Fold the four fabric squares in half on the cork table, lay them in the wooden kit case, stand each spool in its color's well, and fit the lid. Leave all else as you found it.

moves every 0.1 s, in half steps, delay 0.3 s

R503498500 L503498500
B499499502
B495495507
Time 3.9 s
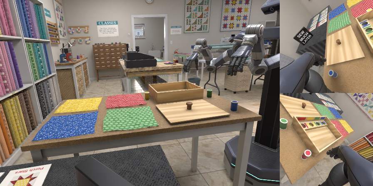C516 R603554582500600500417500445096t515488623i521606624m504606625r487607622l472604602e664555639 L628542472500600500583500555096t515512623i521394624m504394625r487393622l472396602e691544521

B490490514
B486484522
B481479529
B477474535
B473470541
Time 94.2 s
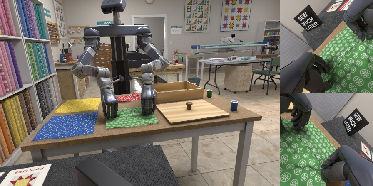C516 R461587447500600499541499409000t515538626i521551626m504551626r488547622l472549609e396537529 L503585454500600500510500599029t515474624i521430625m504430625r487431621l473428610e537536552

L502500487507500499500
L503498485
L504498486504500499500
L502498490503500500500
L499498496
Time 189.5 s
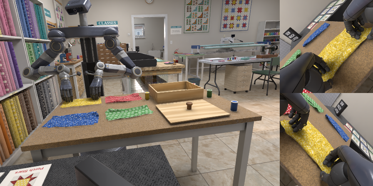C516 R373587526503600493541493409019t516532623i521564625m504567625r488563622l472565609e284544572 L414587532499600493510507599021t516471623i521435625m504433625r488436622l472434609e487556595

R502498499t500502500 Lt500495499i500503500m500502500r500502500l500502500
Ri500499500m500498500 Lt500495499i500503500m500503500r500503500l500503500
Rt499502500i500498500m500497500r500498500l500498500
Lt500497499i500503499m500503499l500502500
Rt500502500i500498500r500498500l500498500 Lt500497499r500502500l500502500
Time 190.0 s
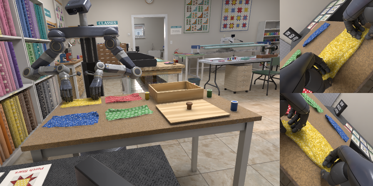C516 R374587525503600493541493409010t516537623i521561625m504564625r488560622l472562609e285544572 L414587531499600493510507599014t516466623i521439625m504436625r488439622l473437609e487557595

Ri500498500m500499500r500498500l500498500 Lm500502500
Rt500499500m500499500r500498500l500498500 Li500502500
Rr500498500l500498500
Rt500498501 Lt499498500
Ri500501500 Lr500501500l500501500
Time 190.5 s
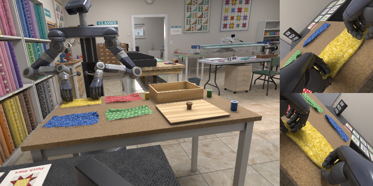C516 R374587525503600493541493409005t516539623i521558625m504561625r488557622l472559609e285544572 L414587531499600493510507599007t516463622i521441624m504439625r488443622l472441609e487557595

Lm500501500
Rt500505499i500498500m500498500r500499500l500499500 Lt500497499i500503499r500501500l500501500
Rt500507498i500496499 Lt500496499m500502499r500501500l500501500
Rm500498500r500499500
Rt500504498i500497499m500498499r500498500l500499500
Rt500503499 Lm500501500r500501500
Ll500501500
Rm500499500 Li500501500
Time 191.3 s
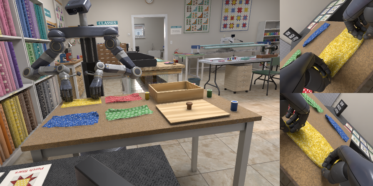C516 R374587525503600493541493409001t516541622i521556624m504558625r488555622l472557609e285544572 L414587531499600493510507599002t517459622i521444624m504441624r488444622l472442609e487557595

R498498501 L501498502t499499500
hold
R501498502l501499500 Lm500501500
Lt500499500i500501500r500501500
Ll500501500
Lt500498500m500501500
Li499502500r500501500
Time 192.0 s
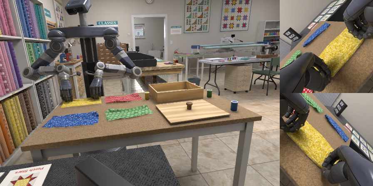C516 R373587525503600493541493409000t516542622i521556624m504556624r488553622l472556609e285544572 L414587531499600493510507599000t516458622i521445624m504442624r488445622l472443609e487557595

R500498503 Lm500501500l501501500
R500490500 L500492500t500498499m500501500r500501500
R502482499 L502482499t500497499i500503499m500502500r500501500l500502500
R500474497 L500474497r500501500
R500470497 L500470497
R500468497 L500468497r500501500
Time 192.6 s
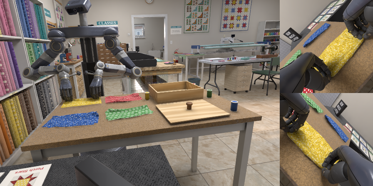C516 R373585525503600493541493409000t516542622i521556624m504556624r488553622l473555609e285544571 L414586531499600493510507599000t516457622i520446624m504444624r488447622l473445609e486557595

R500470497 L502470496t499504502i500500501m500501501r500504500l500503500
R502474496 L500472497t499502502i500502501m500503501r500505500l500505500
R502478499 L499478498i500503501m500504501r500500499l501500500
L502488499t500498501i500504500l501498500e484510503
R501496502 Lt501498499i500502499m500501499e491504505
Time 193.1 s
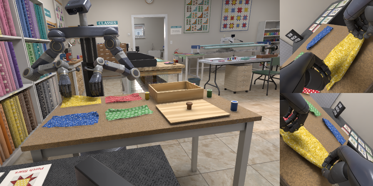C516 R374577523503600493541493409000t516542622i521556624m504556624r488553622l473555609e286545569 L415578530499600493510507599000t515459623i521446625m504446625r487450622l472448609e482559594

R501498502 Lt501493498i500505498m500502499
Lt501489497i500507498m500503499
Lt501496499i500504499m500502500
Lt501500499i500501499m500498500r500498501l499498501
Lt500509501i500488502m500491501r500490501l498490501
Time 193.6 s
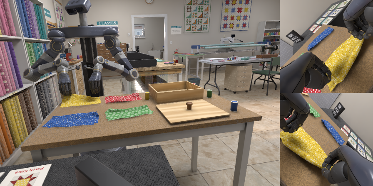C516 R374575523503600493541493409000t516542622i521556624m504556624r488553622l473555609e287546568 L415575529499600493510507599000t515458624i521448625m504449625r488449621l473447609e479561595

Lt500517501i501483501m500480501r500483501l499483500
Lt500519501i499483500m500485500r500486500l501483499
Li499488499m500487500r500491499l501488499
Li499494499r500493499l501494500
Lr500495500
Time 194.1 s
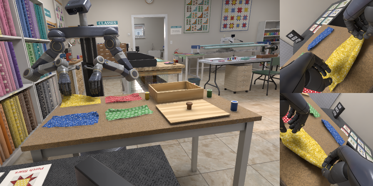C516 R374575523503600493541493409000t516542622i521556624m504556624r488553622l473555609e287546568 L415576529499600493510507599018t515469625i522436627m504436626r487436622l471434610e479561595

hold
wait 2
L497504505
L491510511503500500500
L489518512504500499500
L491526511504500499500
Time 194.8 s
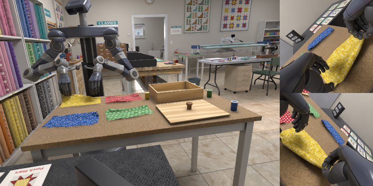C516 R374575523503600493541493409000t516542622i521556624m504556624r488553622l473555609e287546568 L415576529499600493510507599036t515479625i521428626m504427626r487427622l472425609e479561595

L495530507504500499500
L498530504
L500528503
L500526503
L501518502
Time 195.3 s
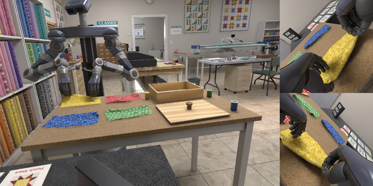C516 R374575523503600493541493409000t516542622i521556624m504556624r488553622l473555609e287546568 L412581532500600496510504599036t515479625i521428626m504427626r487427622l472425609e480561594

hold
L498502501
hold
Lt500499499m500500499
Lt501498499i500502500m500502499r500501500l500501500
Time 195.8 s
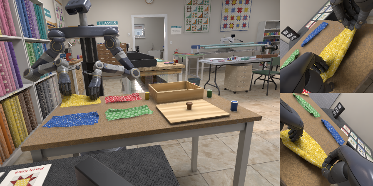C516 R374575523503600493541493409000t516542622i521556624m504556624r488553622l473555609e287546568 L413587532500600497510503599036t515479625i521428626m504427626r487427622l472425609e483559594

Lt501497500
Lt501499500i500501500m501500500r500504500l500504500
Lt501494499i500503499m500501500r500506500l500506500
Lt501489498i500505499m500502500
Lt501489498i500505499r500503500
Lm500502500r500502500l500502500
Lt499506502i500497501m500500501r500496500l500496500
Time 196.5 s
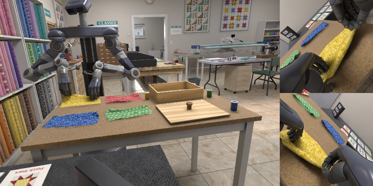C516 R374575523503600493541493409000t516542622i521556624m504556624r488553622l473555609e287546568 L412587532500600497510503599034t515478624i521430625m504429625r487431622l472429610e483559594

Lt499506502i500498501r500500499l500500499
Lm500501500r500501500
Lr500499500l500499500
Lt500500501i500501500r500502500l500502500
Lt500495499i500503499m500502499r500504500l500504500
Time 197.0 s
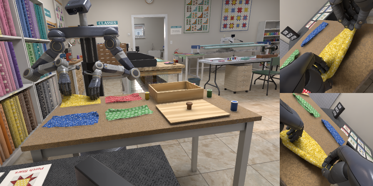C516 R374575523503600493541493409000t516542622i521556624m504556624r488553622l473555609e287546568 L412587532500600497510503599026t515472624i521432625m504431626r487433621l472431609e483559594

Lt501493498i500504499m500503499r500505500
Lt501491498i500505499l500503500
L501500502m500502500
Lt500496499r500501500
Lt500497499i500502500m500502500r500502500l500502500
Li500502500
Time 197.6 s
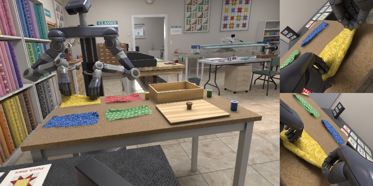C516 R374575523503600493541493409000t516542622i521556624m504556624r488553622l473555609e287546568 L412587532500600497510503599017t515467623i521435625m504434625r487437621l472435609e483559594

Lm500502500
Lt500499500i500502500r500501500l501501500
Lt500499500r500501500
Lt500498500m500501500r500502500l500501500
Li500501500m500502500l500502500
Lt500498500i500502500
Lr500501500
Lm500501500r500502500l500501500
Lt499502501l500502500
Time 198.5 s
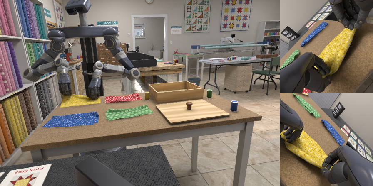C516 R374575523503600493541493409000t516542622i521556624m504556624r488553622l473555609e287546568 L412587532500600497510503599005t516460622i521441624m504439625r487442621l472440609e483559594

Lt499503501i500499500
Lt499504501r500501500
Lt500502501
Lt500502501
hold
Lt500502501i500499501
Lt500498499i500501500
Lt501493498i500504499m500502500l500501500
Lr500501500
L500498500
Lt500497499i500502500m500501500
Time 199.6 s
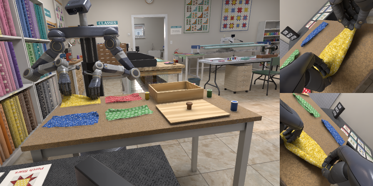C516 R374575523503600493541493409000t516542622i521556624m504556624r488553622l473555609e287546568 L412587532500600497510503599008t515463624i521441625m504440625r487444621l472442609e483559594

L500498503t500497499r500501500l500501500
Li500503499m500501500
Lt500497499r500501500
Lm500501500
hold
hold
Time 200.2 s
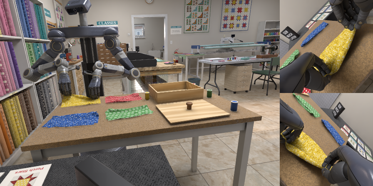C516 R374575523503600493541493409000t516542622i521556624m504556624r488553622l473555609e287546568 L412587532500600497510503599000t516458622i521444624m504443625r488446621l472444609e483559594

L503490500498500501500
L504480499t500496499
L505474496497500500500
L505470496
L505468496497500500500m500501499r500501500l500501500
L506470498497500500500i500504499
L506474498497500500500m500501500
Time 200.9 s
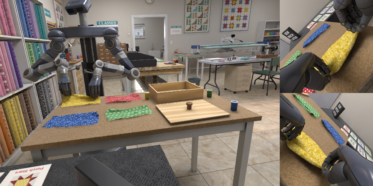C516 R374575523503600493541493409000t516542622i521556624m504556624r488553622l473555609e287546568 L413583531499600496510504599000t516457622i521443625m504443625r488446621l472444609e482559594

L504478499497500500500e488506505
L502488499e491506505
hold
Lt500496499
hold
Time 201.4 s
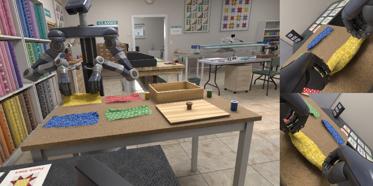C516 R374575523503600493541493409000t516542622i521556624m504556624r488553622l473555609e287546568 L414576530499600493510507599000t516457622i521444625m504443624r488447621l472445609e479561594

R501496502 L501496502
R502486496 L502486496i499504499m500501500r500501500l500501500
R502476490 L502474490
R502466487 L501464486t501496499
R503460485 L504460483i500505498m500501499
R503458482 L504460483t501495498
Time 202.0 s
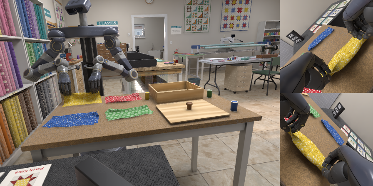C516 R374574522503600493541492409000t515542622i521556624m504556624r488553622l473555609e288546568 L415574529500600493510507599000t515457623i521443625m504444625r488447621l472445609e477562594

R504460483 L504460483
R504464486 L504464486m500501500
R504470489 L505470488
R503482495 L502482493498500501500
R502494499500500500500 L502492499
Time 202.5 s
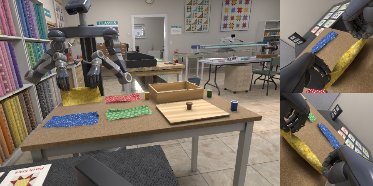C516 R375564518503600493541493409000t515542622i521556624m504556624r488553622l473555609e293549561 L415564524499600494510506599000t515457623i521444625m504444624r488448621l472446609e465566589

R500498503
hold
hold
R501494502 L501494502e499494498
R501480502e499480498 L501480502e499482498
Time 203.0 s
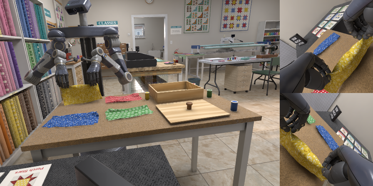C516 R375560516503600494541493409000t515542622i521556624m504556624r488553622l473555609e296549557 L416560522499600493510507599000t515457623i521444625m504445624r488448621l472446609e466565583

R501464502e499464498 L500464503e500466497
R500452503e502456496 L500452503e504454489
R500446503e504456492 L500446503e503452482
R501454502e502458496 L500454503e501456492
R501458502e502460499 L498458501e500458497
